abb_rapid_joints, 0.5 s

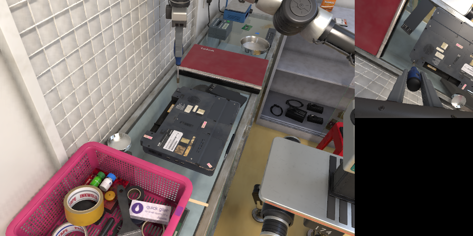R joints 8 68 55 21 -51 100 -13, 702 5 214, -1 -1 -100, -38 93 0, 31. Torso joints 311. Camera 364 818 724, 27 -67 -69, -91 -41 3
MoveAbsJ [8.2,68.1,55.2,20.5,-50.8,100.1,-13.3], vmax, fine, tool0;
g_MoveTo 30.6;
Set_torso [311.4];

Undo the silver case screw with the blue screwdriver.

MoveAbsJ [8.3,67.9,53.3,20.9,-48.6,99.6,55.3], vmax, fine, tool0;
g_MoveTo 0.5;
Set_torso [313.6];
